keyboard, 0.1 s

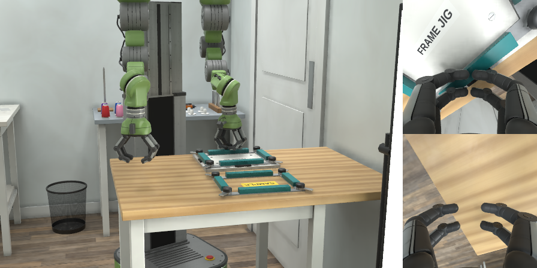R -208 433 1628, 0 100 0, 99 0 -15, 37, tips 18 -26 130, 18 26 131, -18 26 131, -18 -26 130. L 116 484 2005, 5 100 6, -85 1 53, 3, tips 19 10 127, 18 -9 128, -18 -10 130, -18 9 130. Base. Camera 509, 0 20 98, 100 0 0

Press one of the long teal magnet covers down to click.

L> f2 x3 thumb 0 -3 -1 index 0 4 -3 middle 0 4 -4 ring 0 -5 -3
